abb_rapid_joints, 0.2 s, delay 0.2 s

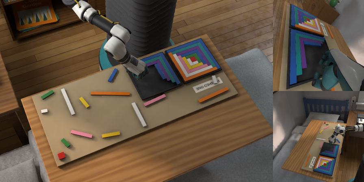R joints -3 59 104 77 -59 -31, 424 -412 46, 0 0 -100, 79 62 0, 13, tips 18 27 107, 17 67 108, 6 43 74, -10 40 66, -21 39 60. Torso joints 347. Base. Camera 1146 -1094 1563, -37 35 -86, 64 77 4
MoveAbsJ [-2.8,59.1,104.1,76.5,-59.4,-30.7], vmax, fine, tool0;
g_MoveTo 12.6;
Set_thumb [17.7,27.5,106.7];
Set_index [17.3,66.9,107.5];
Set_middle [6.4,43.3,74.5];
Set_ring [-9.8,40.4,66.1];
Set_little [-21.3,38.7,59.9];
Set_torso [346.9];
Set_base [0.0,0.0,0.0];

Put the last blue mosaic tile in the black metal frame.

MoveAbsJ [-2.8,59.1,103.9,76.7,-59.4,-31.0], vmax, fine, tool0;
g_MoveTo 12.9;
Set_thumb [17.7,27.4,106.7];
Set_index [17.0,67.2,107.5];
Set_middle [6.4,43.3,74.6];
Set_little [-21.1,38.6,59.9];
Set_base [1.5,-0.4,-2.0];
